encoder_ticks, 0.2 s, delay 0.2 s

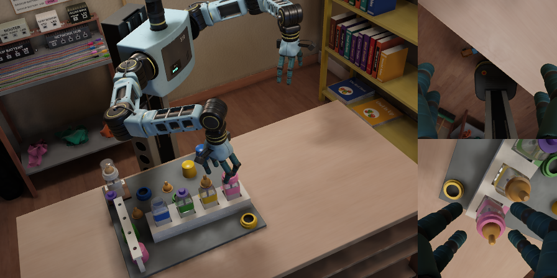R joints 93 66 -80 79 -90 104 26, 500 -430 205, -2 2 -100, -98 22 2, 51, tips 19 -34 131, 19 33 131, -19 33 131, -19 -33 131. L joints 106 21 -91 71 -78 100 -39, 538 91 254, 0 0 -100, 0 -100 0, 112, tips 19 66 131, 19 -66 131, -19 -66 131, -19 66 131. Torso joints 677. Base. Camera 977 -1212 1107, -41 64 -64, 88 45 -11
3109,2795,1140,2948,1024,3231,2349,51,19,-34,131,19,33,131,-19,33,131,-19,-33,131,3254,2283,1017,2850,1165,3182,1603,112,19,66,131,19,-66,131,-19,-66,131,-19,66,131,677,0,0,2048

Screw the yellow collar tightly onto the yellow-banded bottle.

3028,2582,1107,2599,967,3093,1791,54,19,-36,131,19,35,131,-19,35,131,-19,-36,131,3255,2284,1018,2853,1166,3182,1605,112,19,66,131,19,-66,131,-19,-66,131,-19,66,131,677,0,0,2048
